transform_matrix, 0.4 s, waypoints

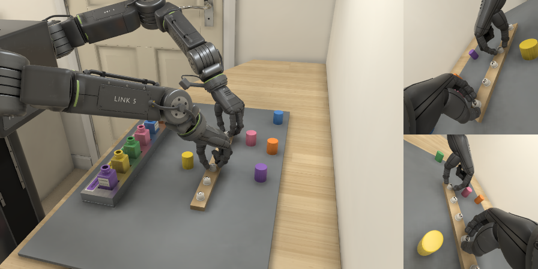R 619 -26 37, 0 0 -100, 77 64 0, 17, tips 13 25 105, 20 54 105, 5 54 105, -8 34 56, -18 33 50. L 620 129 37, 0 0 -100, -87 50 0, 18, tips 13 -23 104, 20 -54 105, 5 -55 105, -8 -34 56, -18 -33 50. Base. Camera 786 -661 499, -25 83 -51, 96 27 -3
right matrix: -0.641 0.767 -0.002 0.619 0.767 0.641 0.003 -0.026 0.003 0.001 -1.000 0.037; gripper: 0.017; thumb: 0.013 0.025 0.105; index: 0.020 0.054 0.105; middle: 0.005 0.054 0.105; ring: -0.008 0.034 0.056; little: -0.018 0.033 0.050
left matrix: -0.499 -0.866 0.004 0.620 -0.866 0.499 -0.002 0.129 0.000 -0.004 -1.000 0.037; gripper: 0.018; thumb: 0.013 -0.023 0.104; index: 0.020 -0.054 0.105; middle: 0.005 -0.055 0.105; ring: -0.008 -0.034 0.056; little: -0.018 -0.033 0.050
base: 0.000 0.000 0.000

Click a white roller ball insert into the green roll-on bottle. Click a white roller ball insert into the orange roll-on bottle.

right matrix: -0.641 0.767 -0.001 0.619 0.767 0.641 0.003 -0.026 0.003 0.002 -1.000 0.034; gripper: 0.009; index: 0.020 0.045 0.106; middle: 0.005 0.050 0.105; little: -0.018 0.033 0.051
left matrix: -0.499 -0.867 0.004 0.620 -0.867 0.499 -0.002 0.129 0.000 -0.005 -1.000 0.034; gripper: 0.009; thumb: 0.013 -0.026 0.104; index: 0.020 -0.048 0.105; middle: 0.005 -0.047 0.105
